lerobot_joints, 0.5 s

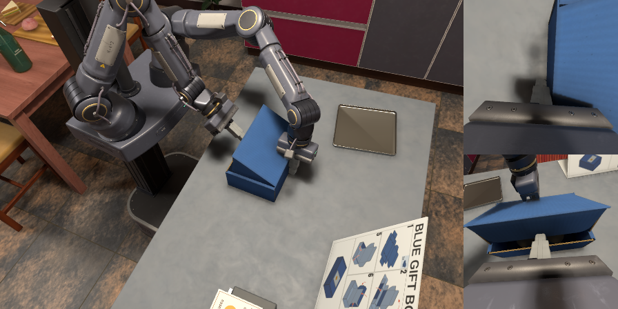R joints -58 55 -24 126 50 -36 -11, 457 -11 953, 76 0 -65, 0 -100 0, 0. L joints -3 79 32 48 -46 66 -57, 627 -7 879, -1 -17 -99, -100 2 1, 0. Torso joints 584. Base. Camera 830 -576 1759, -37 48 -79, 86 50 -10
{"right_j1.pos": -58.3, "right_j2.pos": 55.2, "right_j3.pos": -24.4, "right_j4.pos": 125.8, "right_j5.pos": 49.8, "right_j6.pos": -35.6, "right_j7.pos": -11.1, "right_grip.pos": 0, "left_j1.pos": -2.7, "left_j2.pos": 79.3, "left_j3.pos": 31.8, "left_j4.pos": 47.8, "left_j5.pos": -46.0, "left_j6.pos": 66.3, "left_j7.pos": -57.5, "left_grip.pos": 0, "t1.pos": 583.8, "forward.pos": 0.0, "left.pos": 0.0, "turn_left.pos": 0.0}

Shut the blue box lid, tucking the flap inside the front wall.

{"right_j1.pos": -58.1, "right_j2.pos": 56.2, "right_j3.pos": -23.3, "right_j4.pos": 126.7, "right_j5.pos": 49.1, "right_j6.pos": -37.5, "right_j7.pos": -9.2, "right_grip.pos": 0, "left_j1.pos": -1.9, "left_j2.pos": 78.8, "left_j3.pos": 30.7, "left_j4.pos": 51.7, "left_j5.pos": -47.9, "left_j6.pos": 60.6, "left_j7.pos": -55.9, "left_grip.pos": 0, "t1.pos": 583.3, "forward.pos": 0.0, "left.pos": 0.0, "turn_left.pos": 0.0}
